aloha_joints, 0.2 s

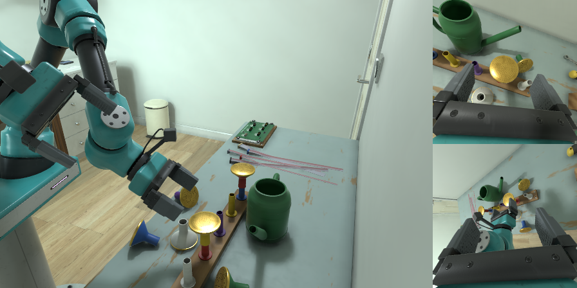R joints -7 5 128 -79 6 -78, 583 -225 370, 72 23 -66, -22 -82 -53, 94. L joints -33 50 92 76 -40 112, 682 -97 176, 84 1 -54, 1 -100 0, 94. Camera 869 -581 554, -21 87 -44, 97 23 0
[-0.584, 0.877, 1.597, 1.332, -0.699, 1.957, 1.00, -0.131, 0.096, 2.232, -1.376, 0.103, -1.365, 1.00]

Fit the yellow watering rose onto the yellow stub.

[-0.575, 0.896, 1.578, 1.325, -0.694, 1.959, 0.88, -0.131, 0.096, 2.232, -1.377, 0.103, -1.364, 1.00]
